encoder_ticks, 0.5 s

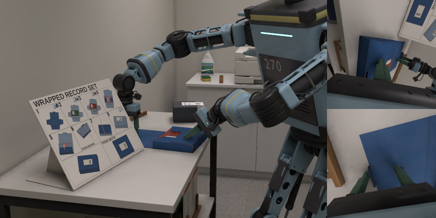R joints 95 49 -108 64 96 -65 -30, 535 -434 18, -4 1 -100, -70 71 4, 70. L joints 76 0 -106 97 6 -61 -12, 380 -190 45, 56 -55 -62, 43 -45 78, 0. Torso joints 477. Base. Camera 1131 1269 564, -40 -89 -24, -91 41 -1
3133,2602,825,2778,3143,1308,1711,70,2916,2044,842,3155,2120,1357,1910,0,477,0,0,2048

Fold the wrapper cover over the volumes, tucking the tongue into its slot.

3122,2597,831,2768,3150,1312,1702,70,2914,2039,839,3140,2127,1365,1906,0,477,0,0,2048
